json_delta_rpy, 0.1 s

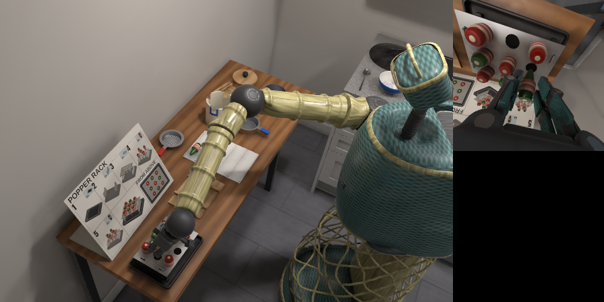R 852 240 133, 35 -19 -92, 50 86 2, 32. Base. Camera 716 1006 1464, -6 -67 -74, -100 1 6

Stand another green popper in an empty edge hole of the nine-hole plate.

{"arm": {"position": {"x": -0.3, "y": -0.1, "z": -0.9}, "rotation": {"roll": -0.2, "pitch": 0.1, "yaw": 0.0}, "grip": 0.27}}
